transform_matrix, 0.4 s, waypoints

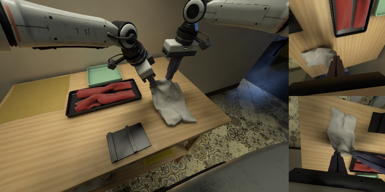R 512 -286 122, 11 11 -99, -2 99 11, 3. L 503 -203 112, 15 -46 -87, 99 2 16, 2. Base. Head -20 46. Camera 146 -28 435, 66 -24 -72, -34 -94 0
right matrix: -0.994 -0.021 0.109 0.512 -0.009 0.994 0.111 -0.286 -0.111 0.109 -0.988 0.122; gripper: 0.003
left matrix: 0.060 0.987 0.150 0.503 0.886 0.017 -0.464 -0.203 -0.461 0.160 -0.873 0.112; gripper: 0.002
base: 0.000 0.000 0.000
head: -0.349 0.798

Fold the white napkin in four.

right matrix: -0.997 -0.015 0.073 0.538 -0.008 0.995 0.097 -0.288 -0.074 0.096 -0.993 0.094; gripper: 0.000
left matrix: 0.070 0.985 0.160 0.529 0.876 0.017 -0.482 -0.201 -0.477 0.174 -0.861 0.086; gripper: 0.001
